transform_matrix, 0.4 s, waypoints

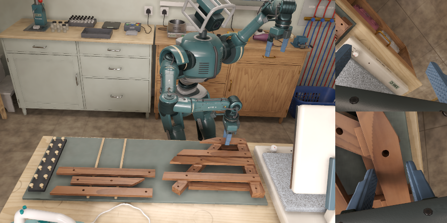R 451 -164 58, 0 -1 -100, -82 58 0, 44. L 414 117 451, 1 0 -100, 0 100 0, 110. Base. Camera 1171 -1106 952, -66 51 -55, 59 81 5
right matrix: -0.576 -0.818 -0.003 0.451 -0.818 0.576 -0.007 -0.164 0.008 -0.001 -1.000 0.058; gripper: 0.044
left matrix: -1.000 0.000 0.005 0.414 0.000 1.000 0.000 0.117 -0.005 0.000 -1.000 0.451; gripper: 0.110
base: 0.000 0.000 0.000

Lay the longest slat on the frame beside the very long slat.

right matrix: -0.574 -0.819 -0.007 0.451 -0.819 0.574 -0.007 -0.164 0.009 0.002 -1.000 0.062; gripper: 0.052
left matrix: -1.000 0.000 0.000 0.414 0.000 1.000 0.000 0.117 0.000 0.000 -1.000 0.451
